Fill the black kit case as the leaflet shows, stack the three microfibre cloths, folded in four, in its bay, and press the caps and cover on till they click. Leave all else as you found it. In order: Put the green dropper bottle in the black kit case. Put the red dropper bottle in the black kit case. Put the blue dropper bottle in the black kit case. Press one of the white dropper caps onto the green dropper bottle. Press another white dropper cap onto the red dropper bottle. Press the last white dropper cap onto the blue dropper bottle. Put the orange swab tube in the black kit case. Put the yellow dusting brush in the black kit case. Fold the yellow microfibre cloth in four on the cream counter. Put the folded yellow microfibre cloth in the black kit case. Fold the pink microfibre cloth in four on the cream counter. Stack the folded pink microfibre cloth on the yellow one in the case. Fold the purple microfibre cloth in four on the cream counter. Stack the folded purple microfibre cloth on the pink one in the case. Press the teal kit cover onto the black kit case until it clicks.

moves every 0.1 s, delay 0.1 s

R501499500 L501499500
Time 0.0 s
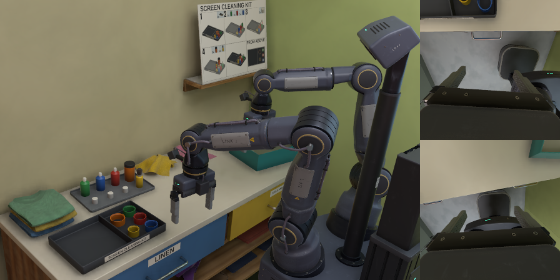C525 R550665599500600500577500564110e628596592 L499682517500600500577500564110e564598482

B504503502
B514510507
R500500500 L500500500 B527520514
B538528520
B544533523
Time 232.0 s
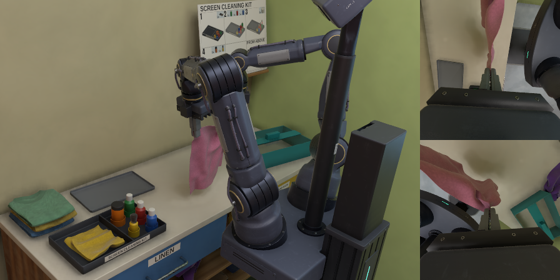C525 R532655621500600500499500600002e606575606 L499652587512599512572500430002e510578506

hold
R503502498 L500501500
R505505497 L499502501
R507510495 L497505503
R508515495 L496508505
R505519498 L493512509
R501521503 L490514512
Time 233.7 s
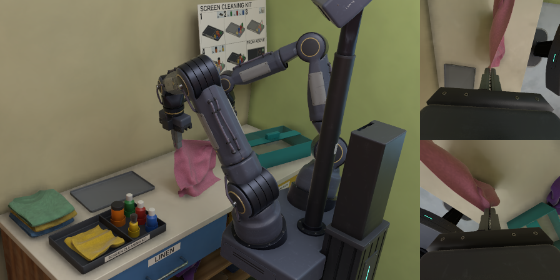C525 R522678633500600500499500600002e585581612 L483672603512599512572500430002e496585527

R485513516 L488515511
R485513516 L488516512
R485514516 L488516512
R485513515e479513506 L487516512
R485513515 L487515512
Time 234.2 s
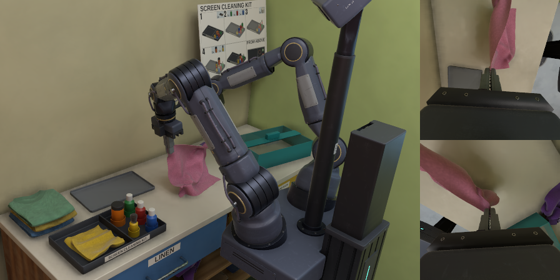C525 R513686641500600500499500600002e574587617 L476680610512599512572500430002e491591535

R485513515 L487515512
R485514515 L488516512
R485514516 L488517513
R485513516 L488516513
R486513515 L488515512
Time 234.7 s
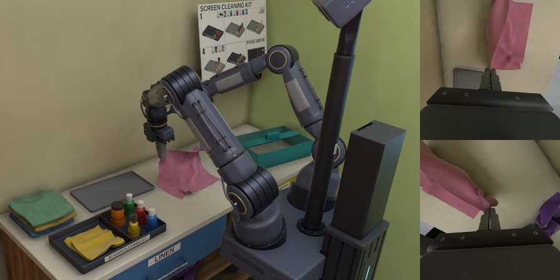C525 R505693650500600500499500600002e565595621 L469689616512599512572500430002e486599543

R487512514 L489514511
R489511512 L491512509
R492507508 L494508507
R496504505 L497504504
L499501501
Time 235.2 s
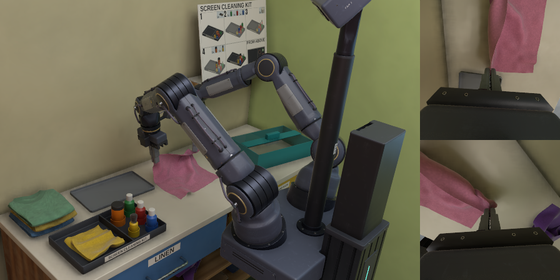C525 R498699656500600500499500600002e559601624 L463696622512599512572500430002e483604548

hold
hold
hold
hold
R501498498 L502498498
R502497497 L504497495
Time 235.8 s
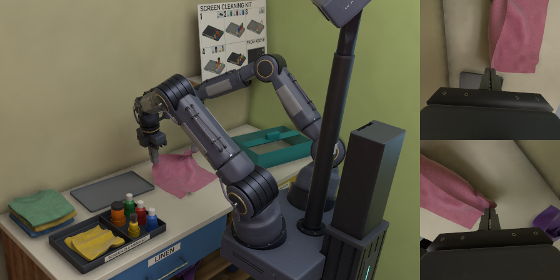C525 R498699656500600500499500600002e559602624 L463696621512599512572500430002e483604548

R504496494500499500500 L507496491500499500500
R506495491500498500500 L510495487500498500500
R507496487500497500500 L512495484500498500500
R509497486 L513497481500498500500
R510499485500498500500 L514499481500498500500
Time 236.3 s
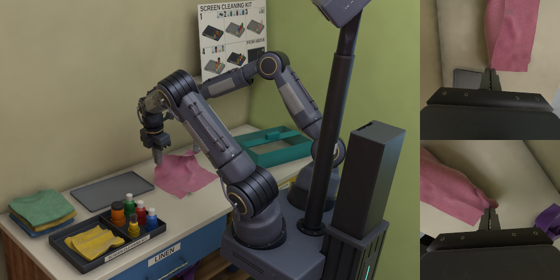C525 R501697651500600500496500600002e562598622 L468694615512599513574500432002e485598542

R511501484500497500500 L514501481500498500500
R512503483500497500500 L514504482500498500500
R513505483500498500500 L514506482500497500500
R513507485500498500500 L514509483
R513509486500497500500 L514510484500498500500
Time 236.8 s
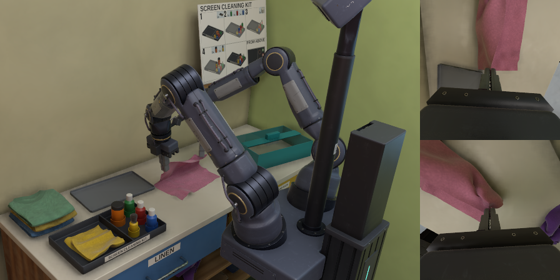C525 R507700643500600501492499600002e566594620 L475697606511598513576500436002e488594537

R512510487 L514513486
R512511487 L513514487500499500500
R512513488 L513515488
R512513489 L512515489
R512514490 L512517489
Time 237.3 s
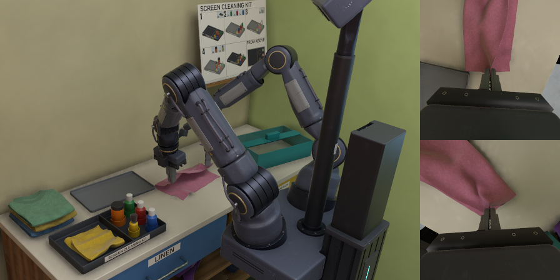C525 R513706637500600501490500600002e566592618 L482705599511598514577500437002e489593536

R512515490 L512518490
R511514492 L510516492
R509512494 L507514494
R506509496 L505511496
R503506498 L503506498
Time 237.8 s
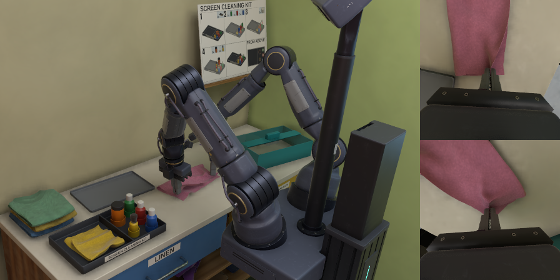C525 R518713633500600500490500599002e565593618 L486713596511598514577500437002e487595538

L502503499
L501501499
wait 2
L502497498499498500500
L504493497499497500500
L506492496500497500500
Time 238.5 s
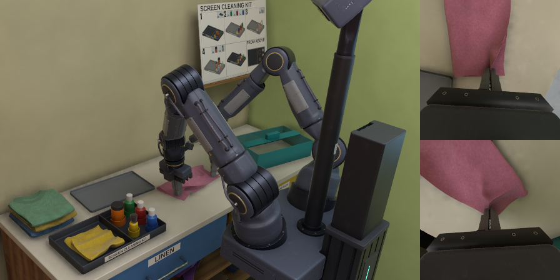C525 R518714633500600500490500600002e564594618 L487713595511599513579500438002e488594538

L506495495501497500500
L506500495500497500500
L505503496500497500500
L504505497
L502506498
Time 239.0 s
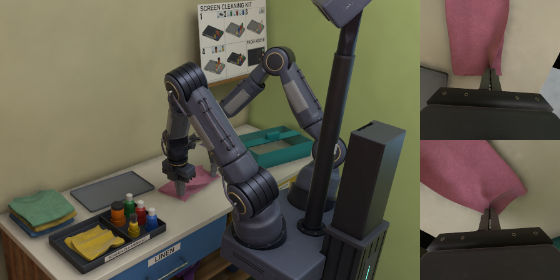C525 R518714633500600500490500600002e564594618 L489712593510598514582500442002e490592538

hold
hold
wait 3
R501499499500499500524 L501500500500500500514
hold
R500499500500500500500
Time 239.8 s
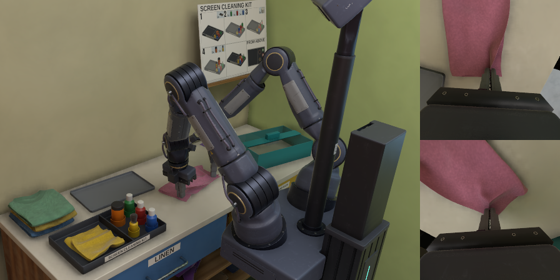C525 R518714633500600500489500599002e565594618 L489714593510598514582500442002e490593538

hold
hold
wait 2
R501498499 L501498499
R501496499 L502496498
R501494499 L504493498
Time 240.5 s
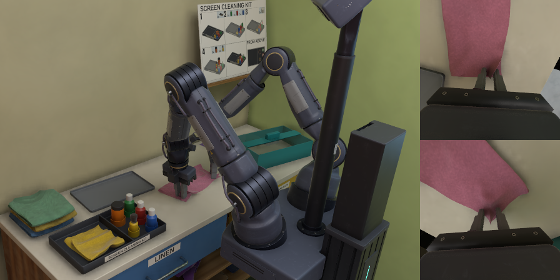C525 R518714633500600500490500599026e565593618 L489713593510598514582500442016e490593538

R501491500 L505491497
R501488500 L505489496
R501486500 L505486496
R501484499 L504483498
R501485500500501500504 L502485500500499500534e508493495
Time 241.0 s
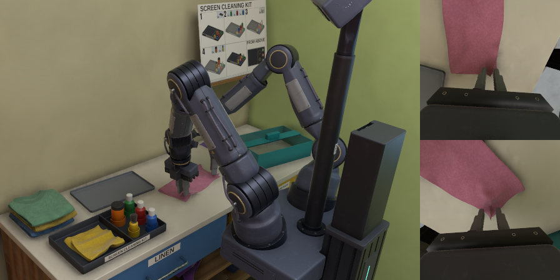C525 R518708633500600500490500599026e568590617 L491708592510598514582500442016e493589533

R502489502500502500500 L501490502499497500500
R504490506500504501500 L501492505499493500500
R506487511500506501500 L502489508499488501500
R508484513500508501500 L502486510499485501500
R508483514500509502500 L502486511498484501500
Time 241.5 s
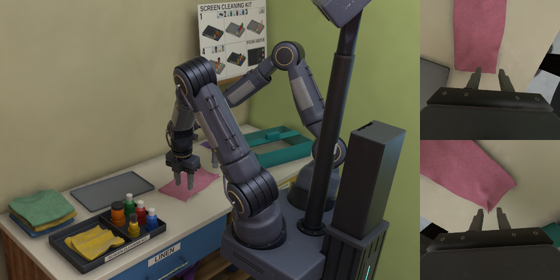C525 R519702636499600500497500600030e574587617 L492702594508599514588500453050e498586534

R507484513500509502500 L501488510498484501500
R507485514500509501500 L502490510498484501500
R507485514500509501500 L502492510498484500500
R506486514500509501500 L503495510499484500500
R506487513500509501500 L503497509499484500500
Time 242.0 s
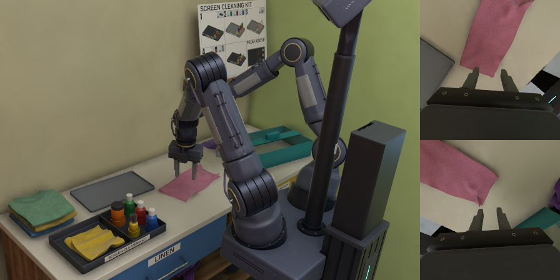C525 R523693644497600500513500599030e580585618 L492697600503599512598499481050e504584538

R506488513501509501500 L503498508498484500500
R506488514501509502500 L503498509498484500500
R506489514501509502500 L502498509499484500500
R506489514501509502500 L503499508499484499500
R505490514501508502500 L503499508498484499500
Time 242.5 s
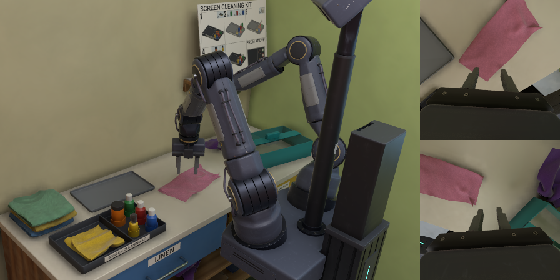C525 R526688652494600502530500596030e584583618 L493696605500600510599499511050e508584544

R504490514502508502500 L503498508498484499500
R505491514502509502500 L503498508499484499500
R504491514502509503500 L503499508499484500500
R504491514501508503500e502499498 L502499508498484500500
R504491515501508502500 L503499508498484499500
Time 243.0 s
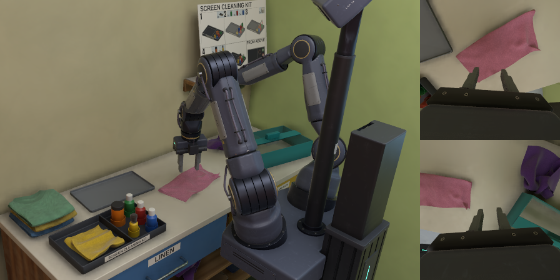C525 R527683660490599506544499590030e587582617 L495696610499600507592498539050e512586550

R503491514502509502500 L503499507499484499500
R503492514502509502500 L504499507499484499500
R503493514502508502500 L503499507498484500500
R504493515501509502500 L503499507498484500500
R503493515501509503500 L503499507499484499500
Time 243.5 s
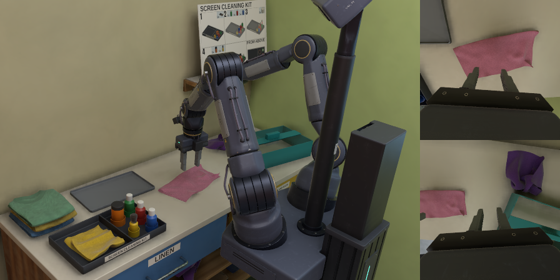C525 R529679668488599510557499582030e588582617 L496695614499600503577499564050e516587555

R502494515502509503500 L503499507499484499500
R502495514502508502500 L504499506498484499500
R502496512501507501500 L503499505499486500500
R502497508501505501500 L503500503499491500500
R501499504501503501500 L501499501500495500500
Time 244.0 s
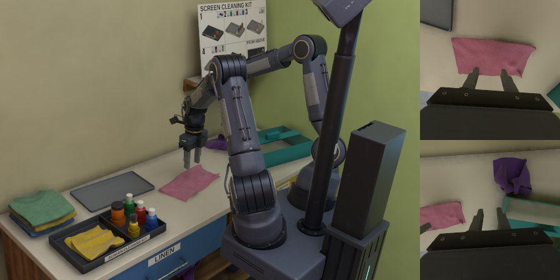C525 R530677675486598514569500572030e588583618 L497695618500600500556500583050e519589559

L500499500
hold
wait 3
R500499498 L500500498
hold
hold
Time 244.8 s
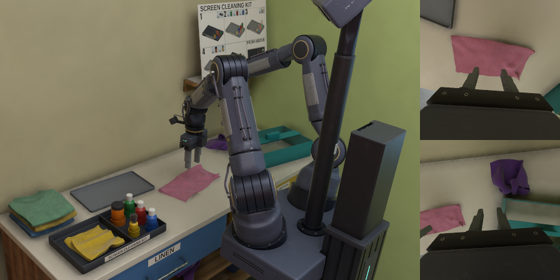C525 R530677676485598515570500571030e588583618 L497695618500600500554500584050e519589559

L500499499
hold
L500500499500500500494
L500506500500502500500
L500514501500504500500
L500523501500505500500
L500529501500505500500
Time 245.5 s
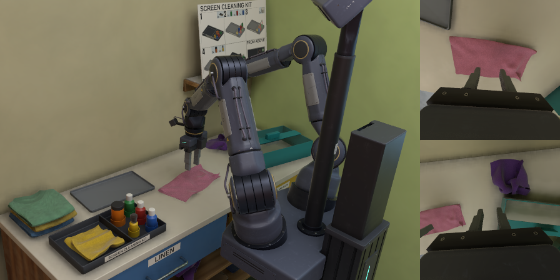C525 R530677676485598515570500571030e588583618 L497700618500600500557500582044e518592562

L500530500500504500500
L500527500
L501520500
L501514499
L500509499
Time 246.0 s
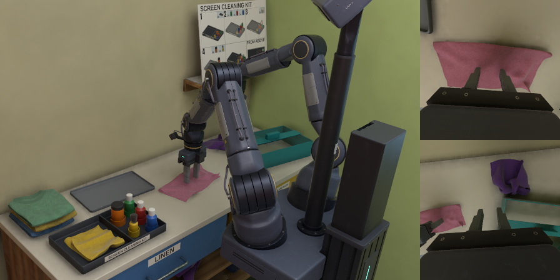C525 R530677676485598515570500571030e588582618 L497713619500600500560500580044e516598569

L500505499
hold
L500501499500500500494
hold
hold
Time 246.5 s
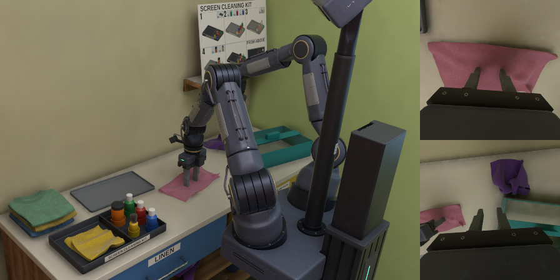C525 R530677676485598515570500571030e588583618 L497715619500600500560500580042e515598569

hold
L501501499500500500494
hold
hold
hold
L500501499500500500493
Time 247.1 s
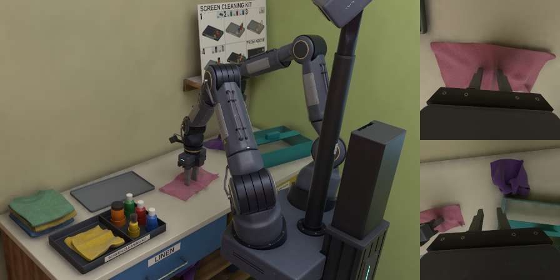C525 R530677676485598515570500571030e588583618 L497715619500600500560500580032e515598569

hold
hold
hold
L500500499500500500494
hold
L501500499500500500494
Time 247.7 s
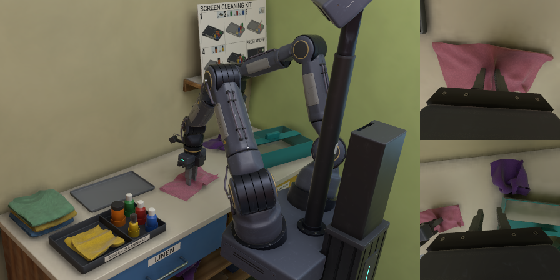C525 R530677676485598515570500571030e588583618 L497715619500600500560500580020e515598569

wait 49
L500500498500500500493
L500500498500500500493
L500500499500500500493
hold
hold
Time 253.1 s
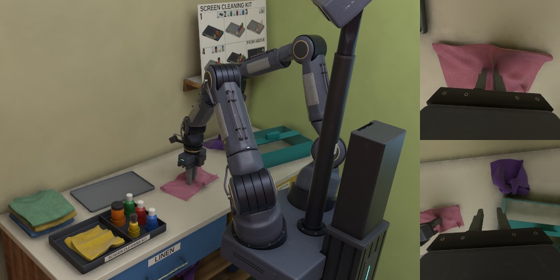C525 R530677676485598515570500571030e588583618 L497715619500600500560500580007e515598569

L501500498500500500495
hold
hold
L500500499
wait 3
L500500499500500500512
L500501499500500500524
hold
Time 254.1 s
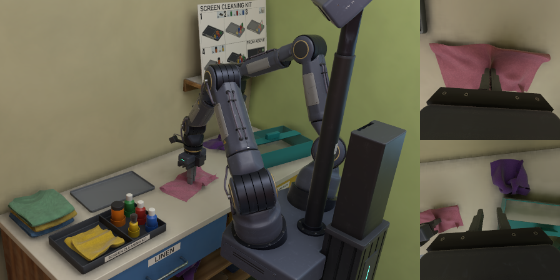C525 R530677676485598515570500571030e588583618 L497715619500600500560500580002e515598569

hold
hold
hold
hold
L501501499500500500510
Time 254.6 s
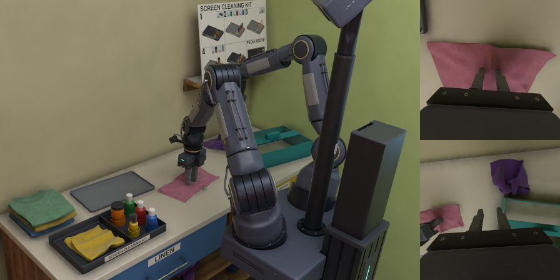C525 R530677676485598515570500571030e588583618 L497715619500600500560500580025e515598569

hold
L501501499500500500509
hold
L500500499
L500498500
L499495500
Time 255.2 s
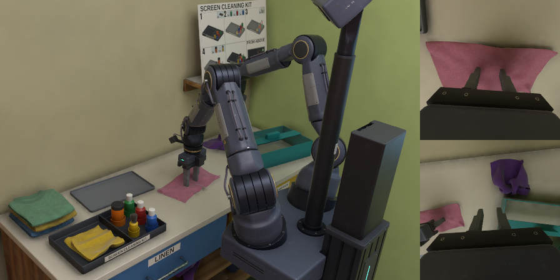C525 R530677676485598515570500571030e588583618 L497715619500600499560500580044e515598569

L497494502
L495494503
L494497504
L494500503
L496501501
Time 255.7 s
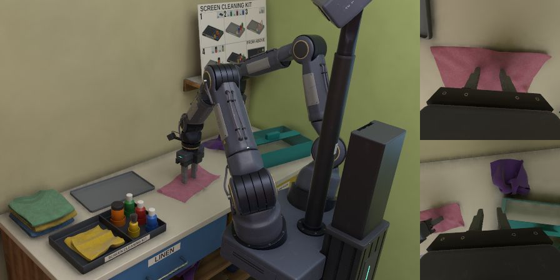C525 R530677676485598515570500571030e588582618 L494713621500600500560500580044e514599569

hold
L500500499
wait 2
L499501499
L498504499501499500500
L498505499
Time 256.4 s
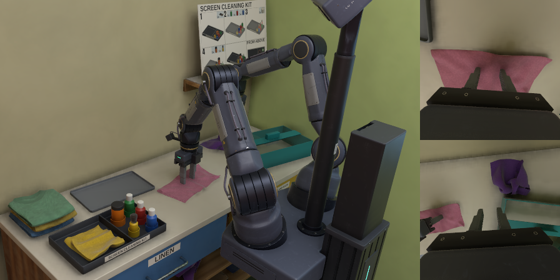C525 R530677676485598515570500571030e588582618 L493714621500600500560500580044e514599570

L500505499500499500500
L500503500
L500504499
L500504499500500500494
hold
hold
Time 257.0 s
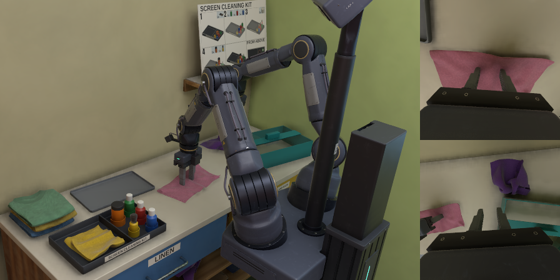C525 R530677676485598515570500571030e587583618 L493715621500600500559500580044e513600570

hold
hold
hold
L500504499500500500493
hold
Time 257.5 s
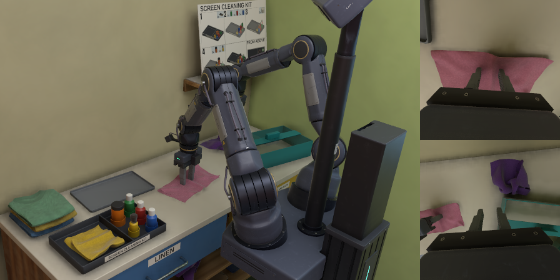C525 R530677676485598515570500571030e587583618 L493715621500600500559500580033e513600570

hold
hold
L500503498500500500493
R500499499
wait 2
L501503499500500500494
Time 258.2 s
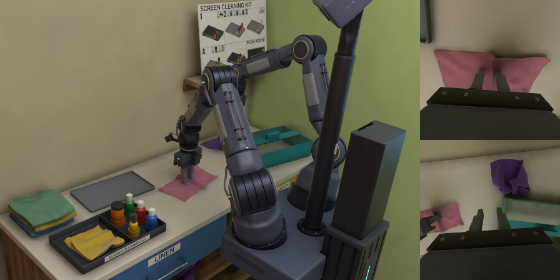C525 R530677676485598515570500571030e588583618 L493715621500600500559500580026e513600570

hold
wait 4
L501503498500500500493
hold
hold
hold
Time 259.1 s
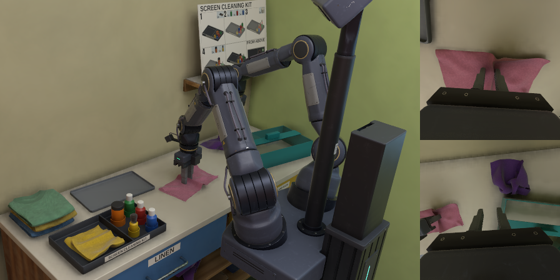C525 R530677676485598515570500571030e588583618 L493715621500600500559500580015e513600570

hold
hold
L500503499500500500493
L500503499500500500493
L500503498
hold
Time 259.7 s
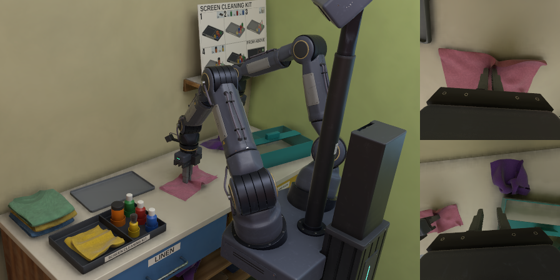C525 R530677676485598515570500571030e588583618 L493715621500600500559500580007e513600570

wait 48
L500502498
L500501498
hold
hold
hold
L500499498
L500497498
L500494499500500500495
L501490499
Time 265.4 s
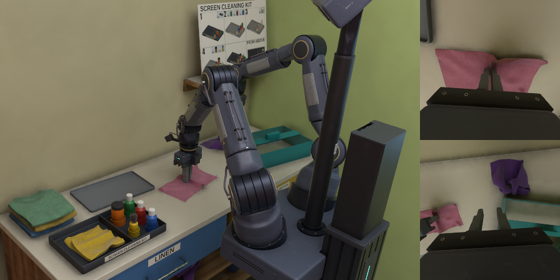C525 R530677676485598515570500571030e588583618 L493714621500600500559500580006e514599569

L501488499
L500487499
L500488500
L500490499
L500494499
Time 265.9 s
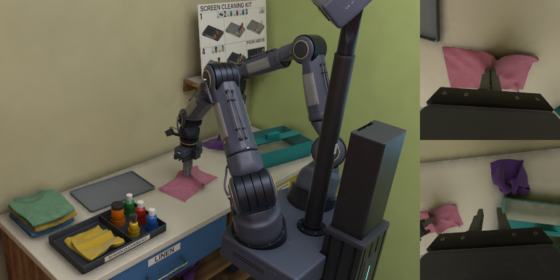C525 R530677676485598515570500571030e588582618 L493708621500600500559500580002e515597567

hold
hold
hold
L500503499
L500507499
L501511499
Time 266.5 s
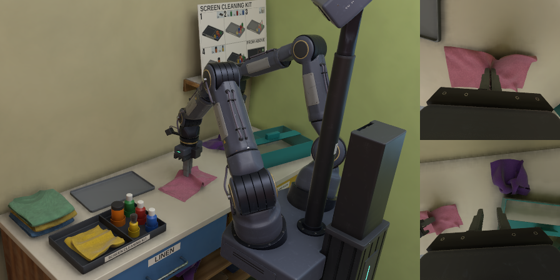C525 R530677676485598515570500571030e588582618 L493709621500600500559500580002e514597567

L501513499
L500512499
L500509499
L501506499
L501504499500500500512
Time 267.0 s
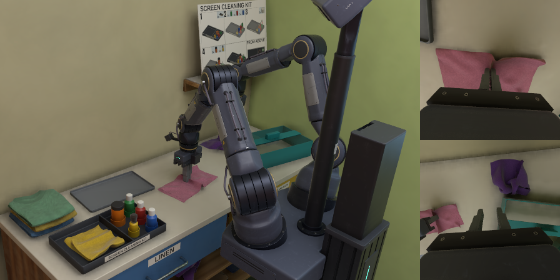C525 R530677676485598515570500571030e588582618 L493715621500600500559500580002e513600570

L500502499
hold
hold
hold
hold
L501501499500500500515
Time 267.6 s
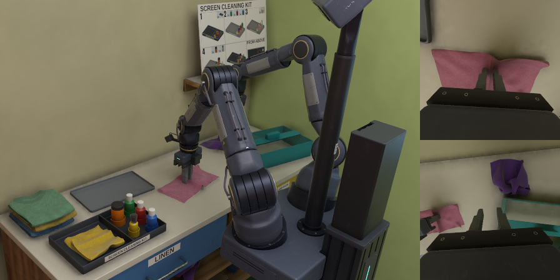C525 R530677676485598515570500571030e588583618 L493715621500600500559500580013e513600570

hold
hold
hold
L500501499500500500514
hold
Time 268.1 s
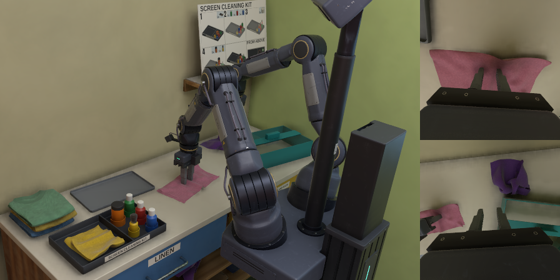C525 R530677676485598515570500571030e588583618 L493715621500600500559500580034e513600570

hold
hold
L500500498500500500525
L501497498
L502495497
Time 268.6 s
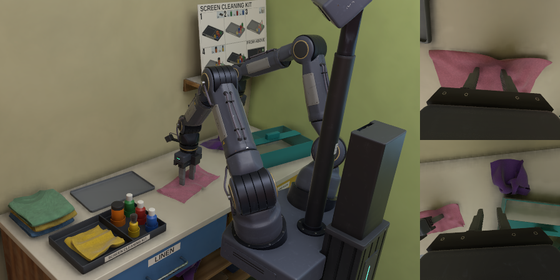C525 R530677676485598515570500571030e588583618 L493715621500600500559500580063e513600570

L503494497
L504496497
L504498497
hold
L501500498
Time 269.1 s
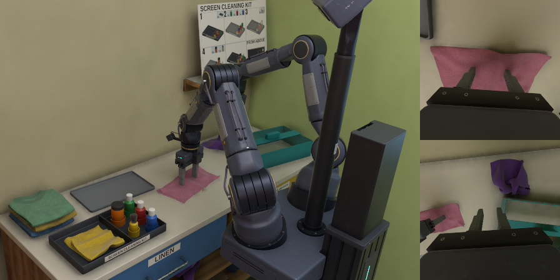C525 R530677676485598515570500571030e588582618 L495713620500600500559500580066e514598569

hold
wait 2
L499501498
L499504498
L499506498
L500505499
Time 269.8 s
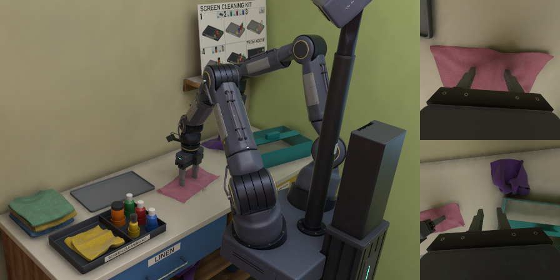C525 R530677676485598515570500571030e588582618 L495715619500600500559500580066e514599569

L500504499
L500504499500500500492
hold
hold
hold
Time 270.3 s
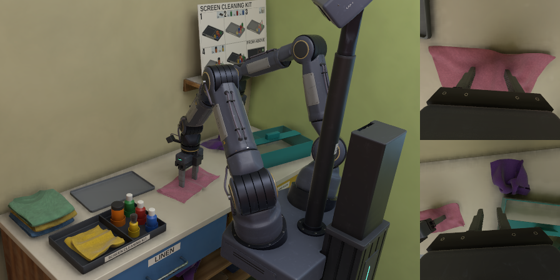C525 R530677676485598515570500571030e587583618 L495715619500600500559500580066e514599569

hold
hold
L501504498500500500493
hold
L501504498500500500492
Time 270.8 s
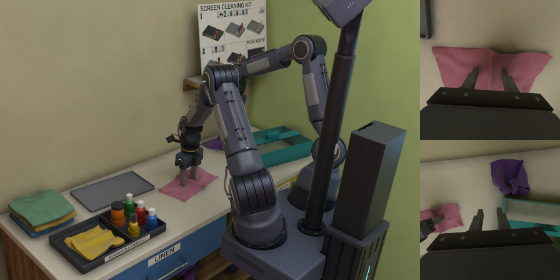C525 R530677676485598515570500571030e587583618 L494715620500600500559500580053e514599569

hold
hold
hold
L501504498500500500492
hold
hold
